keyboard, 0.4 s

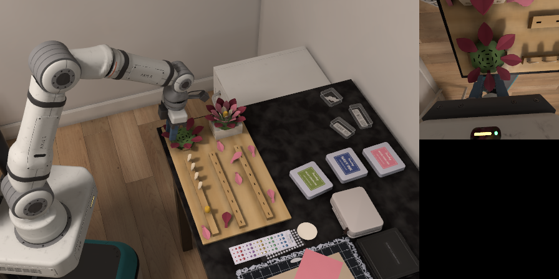R -139 1202 1045, -16 98 -7, 34 -1 -94, 25. Base. Camera 1258, -1 76 65, 100 2 0

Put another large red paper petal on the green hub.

> f4 x2
